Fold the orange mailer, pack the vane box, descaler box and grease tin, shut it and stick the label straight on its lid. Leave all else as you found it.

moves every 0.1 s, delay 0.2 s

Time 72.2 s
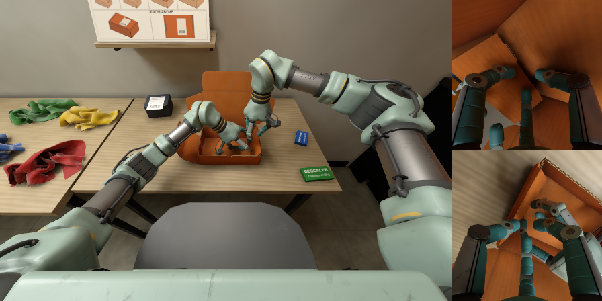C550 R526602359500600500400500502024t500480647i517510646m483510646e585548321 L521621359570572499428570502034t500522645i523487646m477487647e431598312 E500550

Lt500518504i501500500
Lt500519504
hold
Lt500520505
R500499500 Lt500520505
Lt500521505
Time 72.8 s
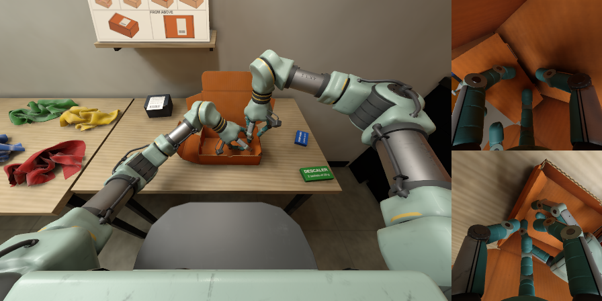C550 R526602359500600500400500502024t500480647i517510646m483510646e586548321 L521621359570571499429570502035t500523645i523487646m477487646e431598312 E500550

R500499500500500499500t500505500i496498500m504498500 Lt500522505
R501500500500500496500
R501500500500500492500t500505500i496498500m504498500
R502500500500500490500t500505500i496497500m504498500 Lt500522505
R502500499499500489500t500505500i496497500m504498500
R502500499499500489500t500505500i496497500m504498500 Lm500498501
R502499499499500489500t500505500i495498500m504497500 Lt500523505
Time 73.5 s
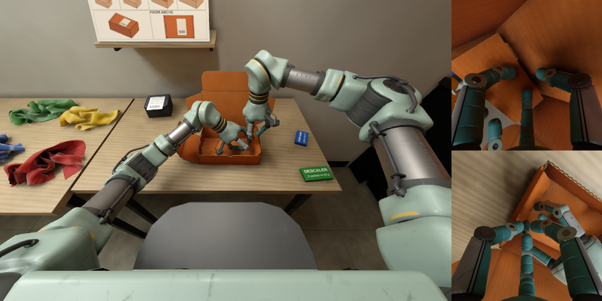C550 R527602359509600500400509502010t500488647i512506647m488507647e582546323 L521621359570571500429570502035t500524646i523487646m477488646e431598312 E500550

R502500500500500488500t500505500i495498500m504497500
R502499500500500489500t500505500i495498500m504497500
Rt500504500i496497500m505497500 Lm500497500
Rt500503499i497497498m503498498
Rt500506497i493495496m506496496
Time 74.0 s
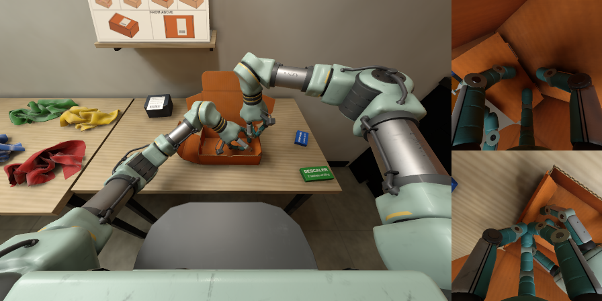C550 R528602359523597500403523501000t500493648i507505648m492504648e575541324 L521621359570571500429570502035t500524646i523487646m477488647e431598312 E500550

Rm506496496
Lt500523504
Lm499497500
R502500499
R506501499
R511501498m506497497 Lm499498501
R514501498i494496496
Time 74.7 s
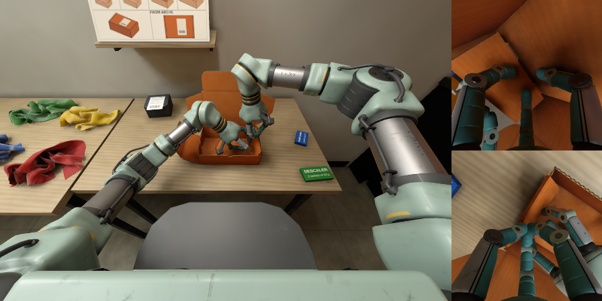C550 R528602359524597500403524501000t500494647i506504648m493504647e575541324 L521621359570571500429570502036t500525645i523487646m478486646e431598312 E500550

R514502497t500505497 Lt500523505i499500501
R510505498 Lm498498501
R506508499i494496497
R502508500t500504498i494497497 L500504499
R501507500 L500501498m498499501
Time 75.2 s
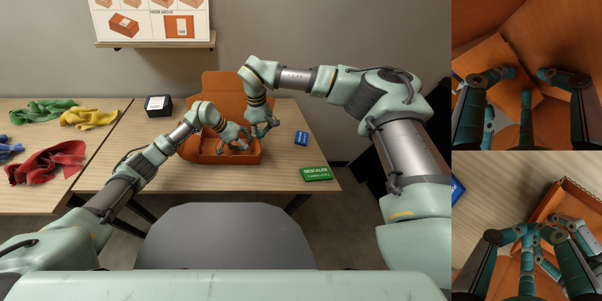C550 R532604358524597500403524502000t500494647i506504647m493504647e579542323 L521621359570571500429570502036t500525646i523487647m477486646e431598312 E500550

R501508500 L501498497i500499499
R501509500 L501497497
Ri495498498 L503498497t500519503
R502509500500500499500 L505500497t500516502i501500500
Rt500505497i495499498m505499498 L507502498t500513502m500498501
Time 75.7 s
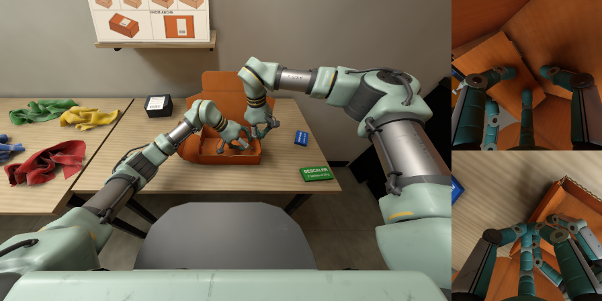C550 R532604358523597500403523502000t500493647i506503646m493503646e579542323 L522619359570571500429570502041t500532648i522487646m476487647e431597313 E500550

L509503498t500510502
R503509500t500505497i495500498 L510503498t500507501
L511504498t500505501
R503509499t500505497 L510504498t500503501m500496501
R503509499m504500498 Lt500501501
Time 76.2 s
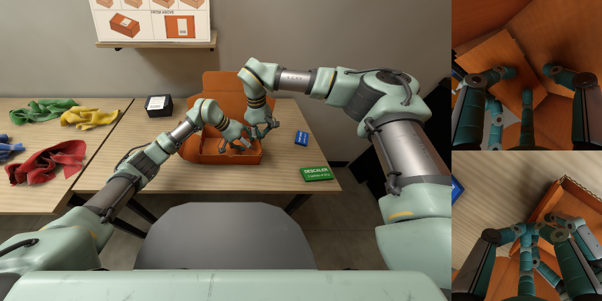C550 R532605358524597500403524502000t500492647i507502646m493502646e579543324 L524619359570572500428570502042t500534648i523488646m477489647e433597314 E500550

Rt500504498 Lt500500501m500495500
Ri496501499 Lt500500501i500498501m500495500
Rm504501499 Lt500499500m500495500
L503501498
Rt500504498 Lt500499500
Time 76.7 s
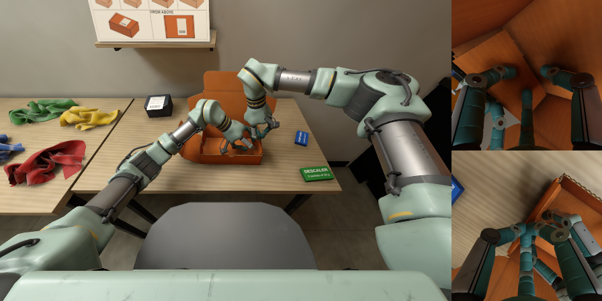C550 R532605358524597500403524502000t500492647i506502645m494502645e579543323 L525619358570572500428570501039t500530648i522487646m477487646e434597313 E500550

R503509499500501500500i496502499 L504500498500501500500t500499500i501498501
R503511499 L504499498500502500500t500498500
R503512499 L504499498t500498499
R502513498499501500500t500504498i496502500m503501500 L505499498m501496501
R502514498t500504498i496503500 Lt500499499i502498501
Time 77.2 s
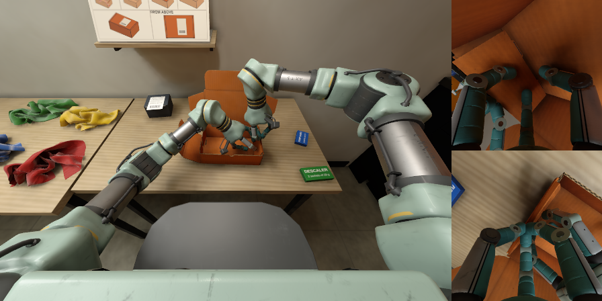C550 R533605358524597501403524503000t500491647i506501645m494502645e579543323 L525619358570571499429570502038t500528647i522487646m476487646e434597314 E500550

R502515498t500504498m503502500 L505499498t500499500
R503516498 L506499498m502495501
R503517498 Li503498501
R503518498t500504497 Li503497501
R503519498i497505501 L505500498
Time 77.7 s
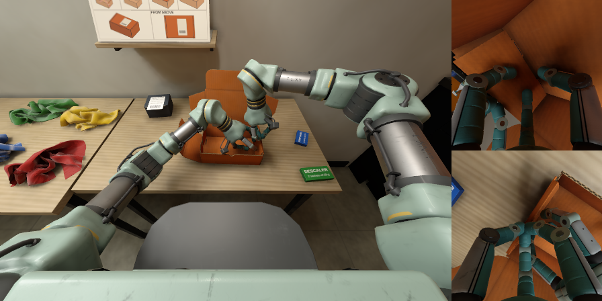C550 R533606359524597500403524503000t500490647i506500644m494500644e579543324 L526619359570572499428570502037t500526647i522487647m477487647e435597314 E500550

R504520498i497506501m503505501 L505500498
R504521498t500505498
R504521498
R504521498t500505498m502506502 Lm502494500
Ri497508502
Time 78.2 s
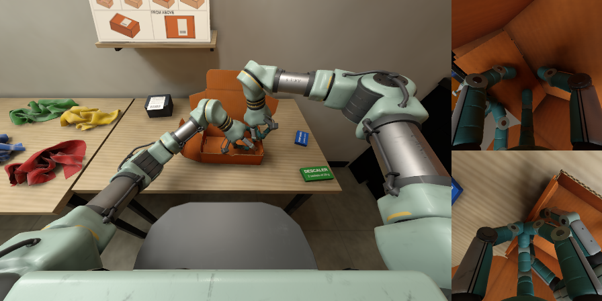C550 R532606359524597501403524503001t500488647i507498642m494498642e579544324 L526619359570572499428570502037t500526647i523487647m477487647e436596315 E500550

R505520498t500508497i495506501m504506501
Rt500521489i480497490m519497490
Rt500519491i483498493m516498493
Rt500515494i488500498m512501498
Rt500510497i493503502m507503502 Lm500495501
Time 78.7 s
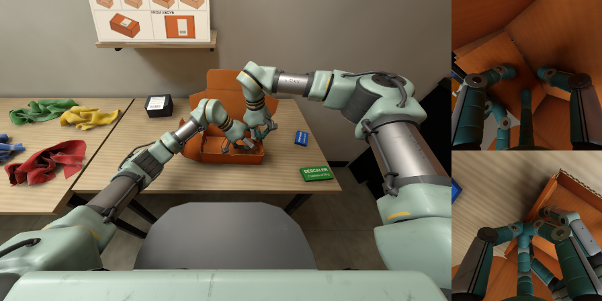C550 R532607359525597501403524503000t500489647i506498641m494497641e579544324 L526619359569572498428569502037t500526647i523486647m478486646e436596315 E500550

Rt500511496i493502501 L504500499
R506517498 L504502499
R506516498i492502500m507503500 L503505499m499496501
R506514498t500512495 L503507499
R506512498 L503509499
